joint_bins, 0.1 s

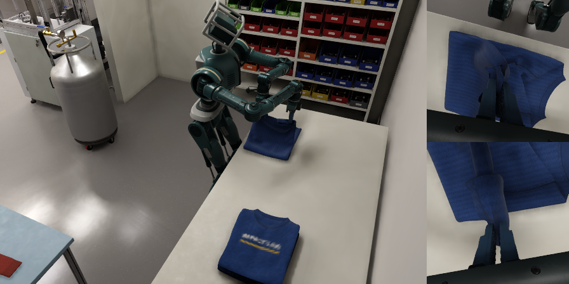R joints 79 17 -76 82 76 -103 63, 498 -58 983, 0 -8 -100, 0 100 -8, 8. L joints 78 9 -82 112 81 -95 101, 315 -53 986, -1 -9 -100, 0 100 -9, 7. Torso joints 430. Base. Camera 807 -1719 2156, -34 70 -63, 91 42 -3

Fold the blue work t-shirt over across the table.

127 122 124 123 124 127 130 18 123 137 128 134 124 135 125 11 128 128 128 128
